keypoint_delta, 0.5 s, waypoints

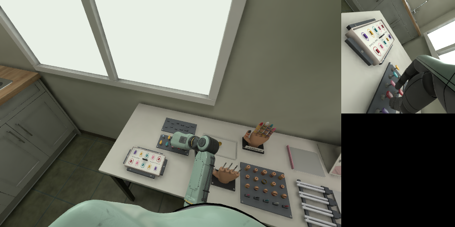R 49 783 446, 6 92 39, -93 -9 35, 11, tips 19 35 149, 21 77 150, 8 53 90, -13 48 80. Base. Head 41 49. Camera 847, 0 75 66, 100 0 0

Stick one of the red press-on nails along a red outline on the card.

R500520501504501497496501501t500501499i500499500m500500500r500500500 B500500501 E499500
